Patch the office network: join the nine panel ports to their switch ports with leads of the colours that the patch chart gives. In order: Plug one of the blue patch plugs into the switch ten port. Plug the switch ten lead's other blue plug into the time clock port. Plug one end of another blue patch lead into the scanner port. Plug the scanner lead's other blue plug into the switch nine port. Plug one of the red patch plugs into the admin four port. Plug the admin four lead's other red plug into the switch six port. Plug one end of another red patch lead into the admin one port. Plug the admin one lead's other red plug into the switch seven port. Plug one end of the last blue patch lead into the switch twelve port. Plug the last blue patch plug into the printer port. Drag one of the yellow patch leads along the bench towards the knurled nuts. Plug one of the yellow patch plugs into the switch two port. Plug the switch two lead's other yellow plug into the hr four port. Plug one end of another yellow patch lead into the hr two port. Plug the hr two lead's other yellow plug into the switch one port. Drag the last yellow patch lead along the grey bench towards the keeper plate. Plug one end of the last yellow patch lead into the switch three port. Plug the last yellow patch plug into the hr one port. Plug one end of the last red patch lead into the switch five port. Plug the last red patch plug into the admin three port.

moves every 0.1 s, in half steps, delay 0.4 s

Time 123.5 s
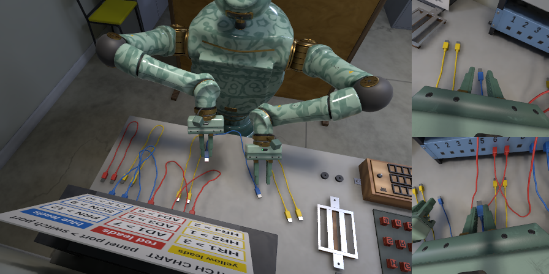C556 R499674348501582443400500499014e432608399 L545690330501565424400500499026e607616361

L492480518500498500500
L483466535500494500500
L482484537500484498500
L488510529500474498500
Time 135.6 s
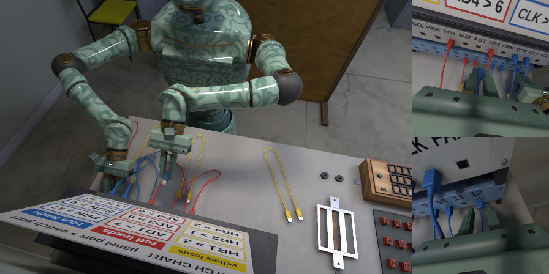C556 R423687319483564425402500522027e384631409 L470659322484571431403500523013e551615367

R468416540 L457502493494500501500
R451440544 L431506487490500502500
R445468539 L417512480488500503500
R459486526 L432520471488500503500
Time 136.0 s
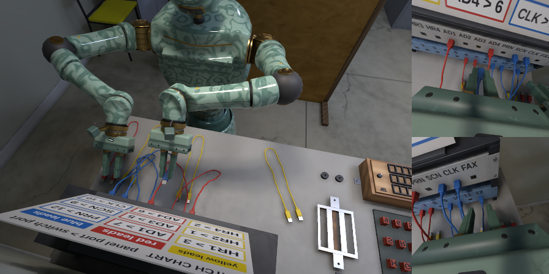C556 R424669329483564425403500522027e380620416 L470659322484571431403500523013e551615367

R482494512 L461524464
R499496502 L485520469
L496512481
L498506492
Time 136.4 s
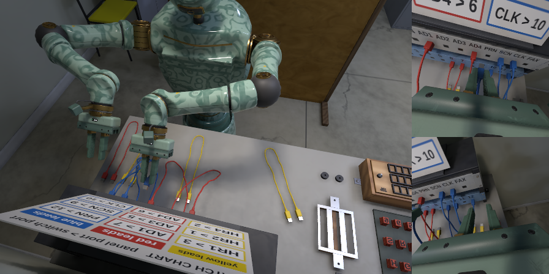C556 R414659338483564425403500523027e372616428 L455662319484566427402500522013e538618367

hold
hold
hold
L499502494
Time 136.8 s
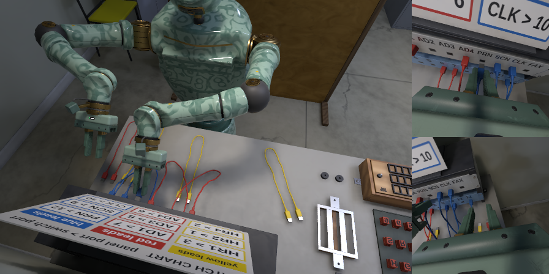C556 R413658338483565426403500523027e370616430 L451666313483565426402500522013e532623367

L497506486
L496506484
L496500484
R500498502 L496498484
L496500482
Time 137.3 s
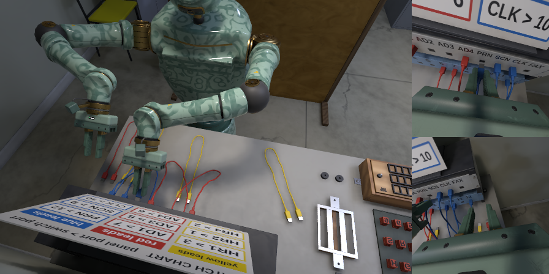C556 R413658338483565426403500523027e370616430 L451666312483565426402500522013e532624367

L495500479
L497500478
L497500480
hold
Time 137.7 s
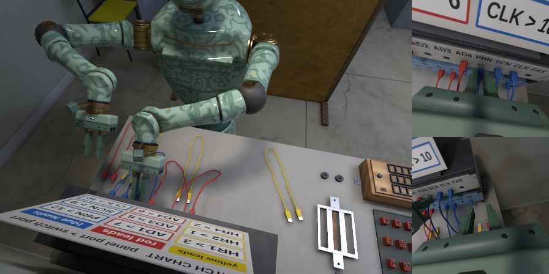C556 R413658338483565426403500523027e370616430 L450667309483565426403500522013e530626367

L500500492
L500500498
L500500500
L500500502
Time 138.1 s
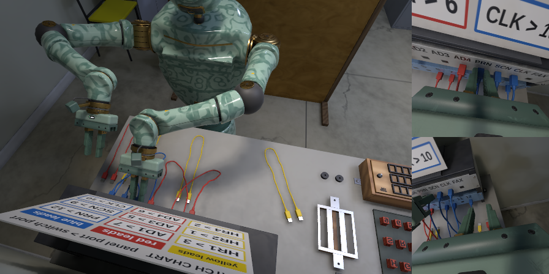C556 R413658339483565426403500523027e370616430 L449667307483566426402500522013e529626368

hold
hold
L500500502500500500513
hold
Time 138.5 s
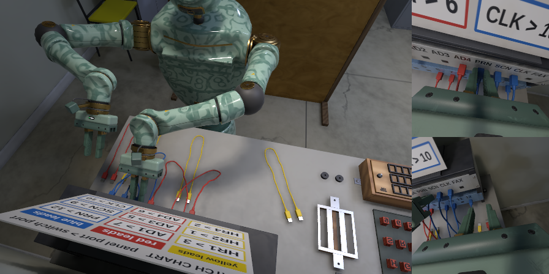C556 R413658338483565426403500523027e370616430 L449667307483565426402500522013e529626368

hold
hold
L503490512
L507476529e513474501
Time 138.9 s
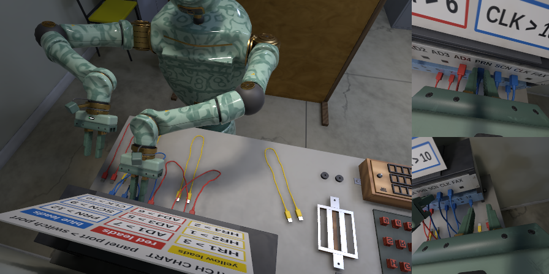C556 R413658338483565426403500523027e370616430 L449667307483565425402500522027e529626367

L511466539e517466502
L509466539e513470503
L507476529
hold
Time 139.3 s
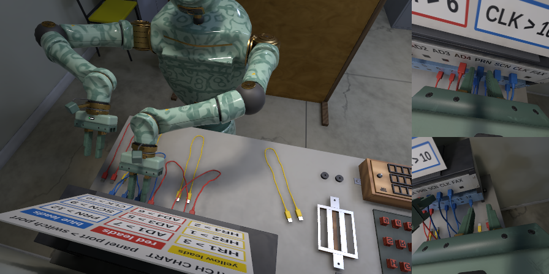C556 R413658338483565426403500523027e370616430 L450666309483565426402500522026e530626367

hold
L500498502
hold
B500496500
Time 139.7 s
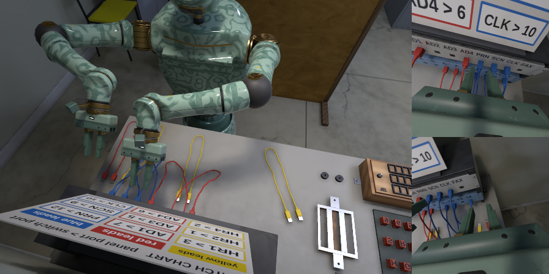C556 R413658338483565426403500523027e370616430 L451660316483564425403500522026e533619368

B500485500
B500473500
B501466500
B501466500
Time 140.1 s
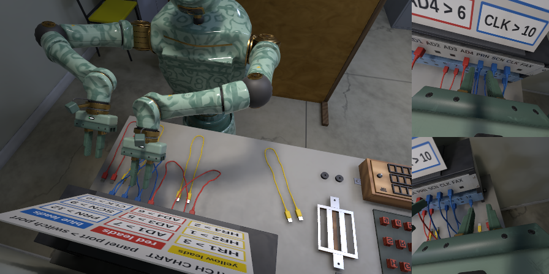C556 R413658338483565426403500523027e370616430 L451660316483564425402500522026e533619368

B500473500
B500487500
hold
hold
